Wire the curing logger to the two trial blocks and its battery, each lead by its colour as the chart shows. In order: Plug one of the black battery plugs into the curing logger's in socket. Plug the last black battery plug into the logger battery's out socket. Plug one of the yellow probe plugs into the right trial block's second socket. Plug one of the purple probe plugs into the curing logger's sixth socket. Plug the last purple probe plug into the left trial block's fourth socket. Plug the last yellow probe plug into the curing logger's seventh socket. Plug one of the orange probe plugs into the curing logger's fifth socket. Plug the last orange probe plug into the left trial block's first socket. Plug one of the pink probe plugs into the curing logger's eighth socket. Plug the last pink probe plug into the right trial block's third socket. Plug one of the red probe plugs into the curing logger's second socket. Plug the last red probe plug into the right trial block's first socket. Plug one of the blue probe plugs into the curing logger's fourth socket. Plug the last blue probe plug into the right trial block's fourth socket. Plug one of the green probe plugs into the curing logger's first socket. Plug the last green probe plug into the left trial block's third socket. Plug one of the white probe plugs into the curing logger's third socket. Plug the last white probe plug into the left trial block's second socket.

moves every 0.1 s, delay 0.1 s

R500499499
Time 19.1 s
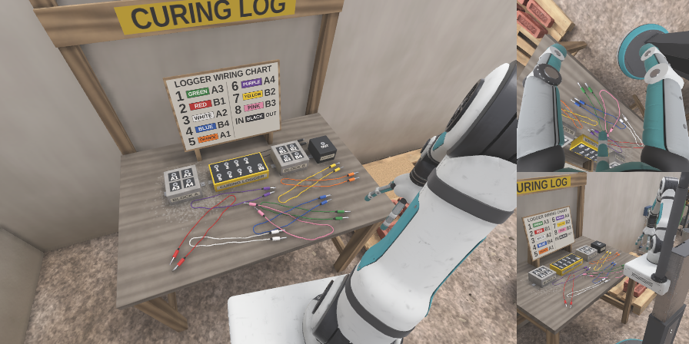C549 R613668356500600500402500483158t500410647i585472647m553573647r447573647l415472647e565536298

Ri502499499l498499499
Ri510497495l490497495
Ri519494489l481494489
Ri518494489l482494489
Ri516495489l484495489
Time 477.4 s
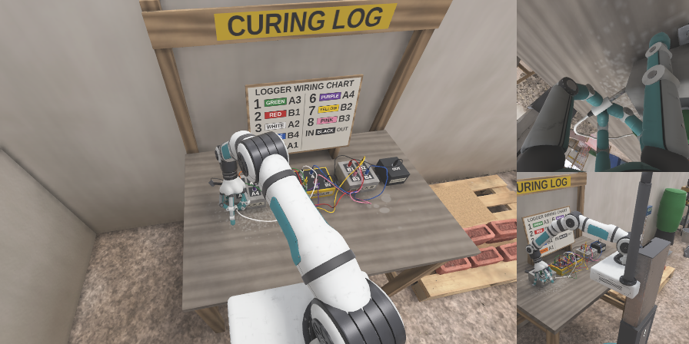C549 R479721389512589455597500526012t500486632i598468641m508511632r492511631l411471645e505600348

R499491506516500505500
R499492506516500505500
R499493507516500504500
R499494506514500503500
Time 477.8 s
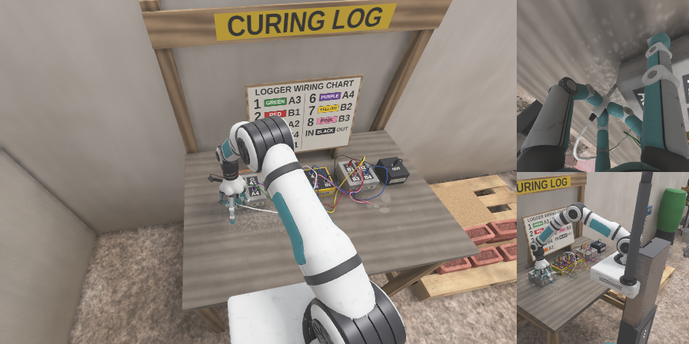C549 R478718393506597477597500526011t500486632i598468641m509510632r492511631l411471645e506585344

R499495504511500503500t500506496m498498499
R501491502506500502500
R502484500
R501475499501498500500t500506496m498500500r503494497
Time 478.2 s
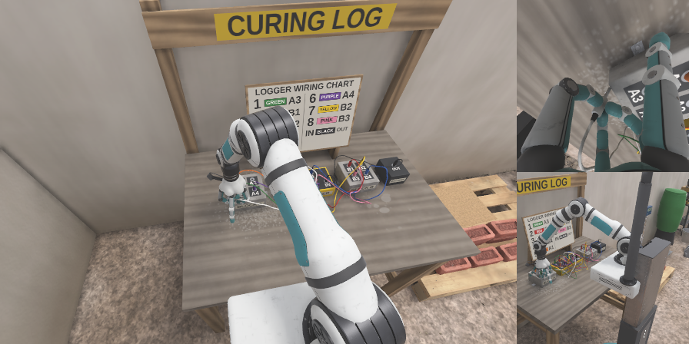C549 R478715395503599490597500526010t500487632i598468641m508507631r491511631l411471645e507578341

R501467498500495500500
R504461502499491499500
R508459509499488498500
R514468521499485498500
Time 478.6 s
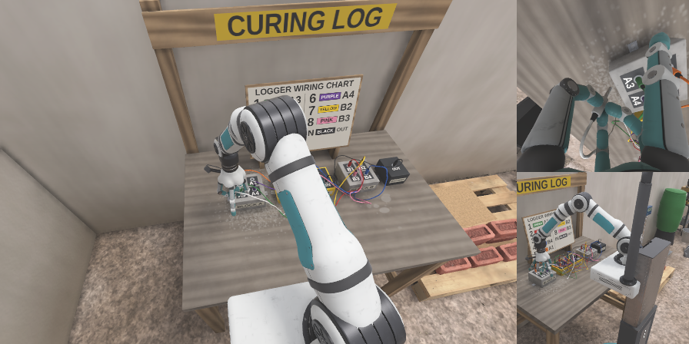C549 R478703395504599490594499533010t500487632i598468641m507508631r491511632l411471645e509569336

R521484533498483499500
R525496540497483499500
R526499542497483498500m498500499r503493495
R526500541498483498500
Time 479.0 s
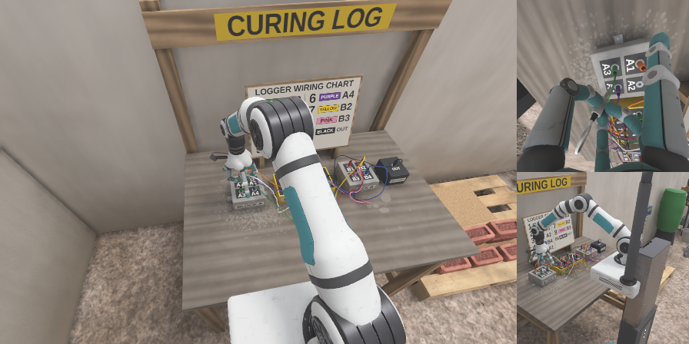C549 R487695411509599489582499557010t500487632i598468641m507508631r491511632l411471645e513572340

R525503540499483499500
R520512532499485499500
R513525519499489499500
R506531508499493499500
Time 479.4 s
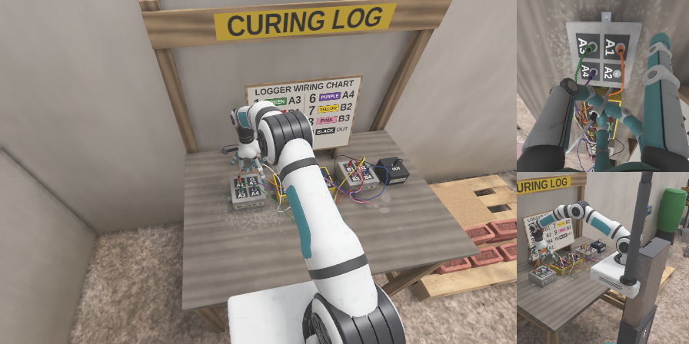C549 R496699426514598488566500575010t500487632i598468641m506509631r491510632l411471645e516585348

R503527502500496499500
R502517500500498500500
R501507499m499500500
R501502499
